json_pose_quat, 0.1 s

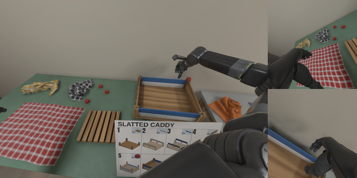R 462 -584 193, 0 0 -100, 84 -54 0, 52, tips 15 13 125, 24 80 125, 6 80 125, -10 40 66, -21 39 60. L 400 337 314, 0 0 -100, -98 17 0, 96, tips 15 12 123, 21 -106 124, 4 -106 125, -13 -107 122, -28 -104 102. Base. Head -25 45. Camera 64 -35 627, 64 -30 -71, -42 -91 0
{"right": {"position": [0.462, -0.584, 0.193], "rotation": [0.001, -0.878, -0.479, -0.003], "gripper": 0.052, "thumb": [0.015, 0.013, 0.125], "index": [0.024, 0.080, 0.125], "middle": [0.006, 0.080, 0.125], "ring": [-0.010, 0.040, 0.066], "little": [-0.021, 0.039, 0.060]}, "left": {"position": [0.400, 0.337, 0.314], "rotation": [0.003, -0.642, 0.766, -0.001], "gripper": 0.096, "thumb": [0.015, 0.012, 0.123], "index": [0.021, -0.106, 0.124], "middle": [0.004, -0.106, 0.125], "ring": [-0.013, -0.107, 0.122], "little": [-0.028, -0.104, 0.102]}, "base": [0.000, 0.000, 0.000], "head": [-0.438, 0.784]}

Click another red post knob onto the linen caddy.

{"right": {"position": [0.470, -0.540, 0.194], "rotation": [0.002, -0.861, -0.509, 0.000], "thumb": [0.015, 0.012, 0.124], "middle": [0.007, 0.080, 0.125], "little": [-0.021, 0.039, 0.059]}}
